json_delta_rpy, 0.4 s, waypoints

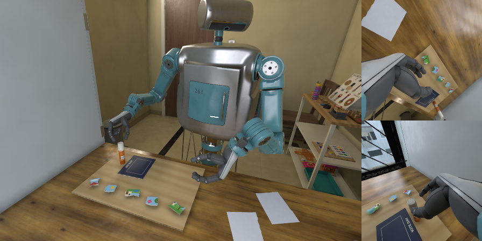R 431 -281 886, 45 59 -67, 80 -60 0, 22, tips 16 21 124, 16 72 125, 6 43 74. L 470 125 921, 36 -91 -19, -8 -23 97, 38, tips 15 -21 124, 24 -73 125, 6 -73 125. Base. Camera 925 339 1299, -79 -48 -39, -53 85 3

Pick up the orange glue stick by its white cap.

{"right": {"position": {"x": 11.1, "y": 15.1, "z": -21.0}, "grip": 0.26, "thumb": {"thumb_x": -1.0, "thumb_y": -2.0, "thumb_z": 1.0}, "index": {"index_x": -1.0, "index_y": 2.0, "index_z": 1.0}, "middle": {"middle_x": 0.0, "middle_y": 0.0, "middle_z": 0.2}}, "left": {"position": {"x": 5.5, "y": -18.1, "z": -6.0}, "rotation": {"roll": -7.0, "pitch": 2.8, "yaw": -1.0}, "grip": 0.40, "thumb": {"thumb_x": 0.1, "thumb_y": 0.1, "thumb_z": 0.0}, "index": {"index_x": 0.2, "index_y": 0.7, "index_z": 0.2}, "middle": {"middle_x": 0.0, "middle_y": -0.2, "middle_z": 0.1}}, "base": {"forward": 0.0, "left": -0.2, "turn_left": 0.0}}
